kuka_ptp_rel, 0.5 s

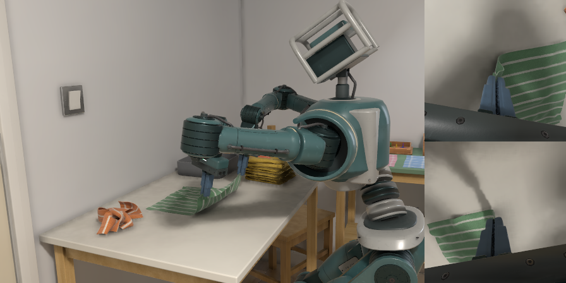R joints 105 31 -98 122 -91 83 2, 382 -75 856, 20 0 -98, -98 1 -20, 2. L joints 106 50 -101 125 -92 82 -35, 400 173 853, 20 1 -98, 92 -35 19, 2. Torso joints 250. Base. Camera -162 1244 1237, 44 -88 -19, -90 -44 -4

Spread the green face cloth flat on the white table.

R: PTP_REL {A1 -3.70, A2 -0.15, A3 -1.99, A4 5.03, A5 -2.47, A6 -1.62, A7 5.34}
R: GRIP(0.0)
L: PTP_REL {A1 -3.25, A2 1.53, A3 -2.23, A4 5.92, A5 -3.09, A6 -1.56, A7 4.97}
L: GRIP(0.0)
